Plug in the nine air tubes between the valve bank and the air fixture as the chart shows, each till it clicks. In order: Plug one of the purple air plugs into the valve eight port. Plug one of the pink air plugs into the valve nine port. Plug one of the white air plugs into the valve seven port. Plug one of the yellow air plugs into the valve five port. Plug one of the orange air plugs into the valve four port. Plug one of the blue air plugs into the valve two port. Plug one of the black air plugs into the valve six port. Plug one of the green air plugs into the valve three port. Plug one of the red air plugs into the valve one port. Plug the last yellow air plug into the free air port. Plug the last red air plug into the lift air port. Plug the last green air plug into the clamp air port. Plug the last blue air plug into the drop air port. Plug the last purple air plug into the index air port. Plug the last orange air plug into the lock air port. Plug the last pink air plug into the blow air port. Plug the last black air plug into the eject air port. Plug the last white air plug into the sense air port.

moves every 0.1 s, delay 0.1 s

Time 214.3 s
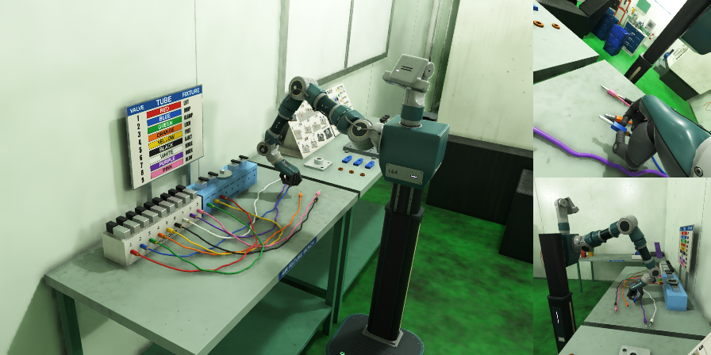C524 R540731739513599502594488469003t518533607i518557609m507545563r490542557l478541552e545615732

R470485471499474505500e496494493
R468491469500474505500e490500491
R467496467500475505500e488506492
R466497467499475505500
R467497468499474506500
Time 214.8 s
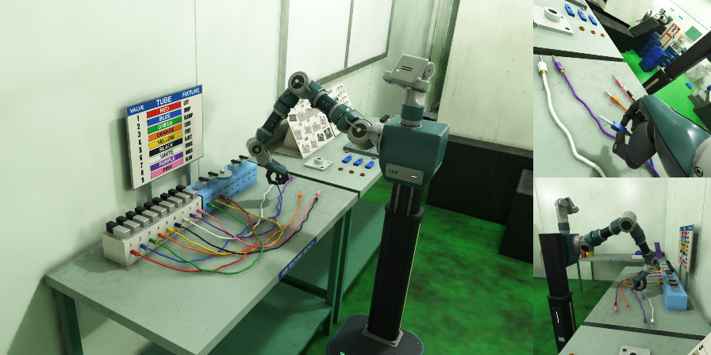C524 R522726724502600504599497515002t518534607i518557609m507545563r489542556l478542551e544611729

R467497469499474506500
R467497469499475506500
R467497469499475506500
R467497469500474506500
R467497469500474506500e488519494
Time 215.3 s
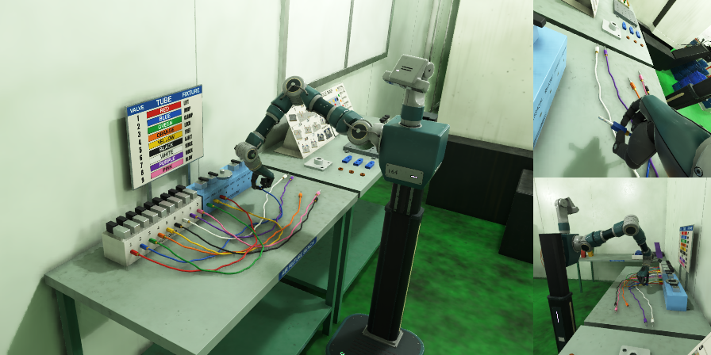C524 R503724709491600500581507558002t518534607i518557609m507545563r489542556l478542551e538616725

R470503475499477505500
R476514486499480505500
R483520496500484504500
R490520502500489503500
R495513503500494502500
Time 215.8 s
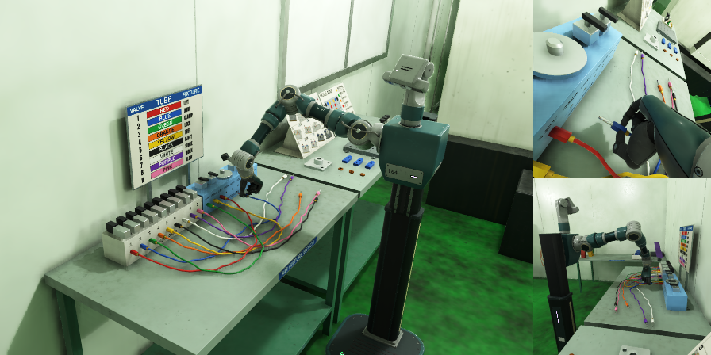C524 R489730700485599494554513583002t518534607i518557609m507545563r489542556l478542551e532625721

R500506502
hold
R502499500
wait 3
R502499501
hold
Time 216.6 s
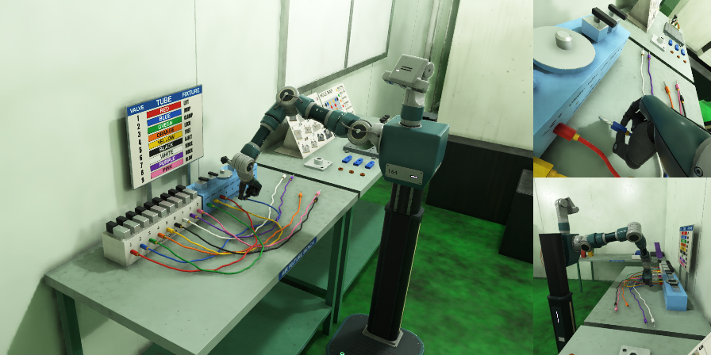C524 R489733701484598494551514585002t518534607i518557609m507545563r489542556l478542551e531626721

Rt501517490r500501500
hold
hold
hold
R494500504501500502500
R487501508502499503500
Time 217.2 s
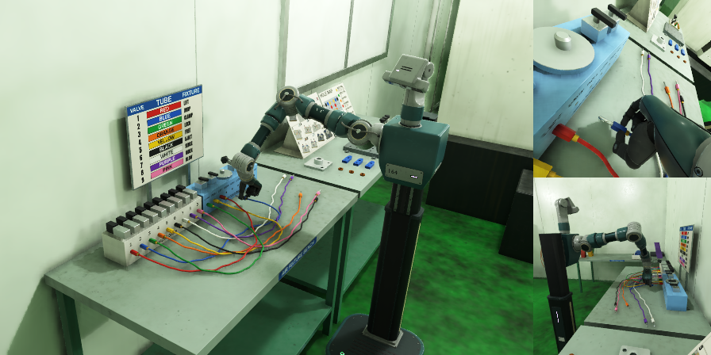C524 R489733701484598494551514585002t518534607i518557609m507545563r490543556l478542551e531626721

R482501511502499505500
R481501511502499505500
R485500510
R490500506501500502500
R493499504501500501500
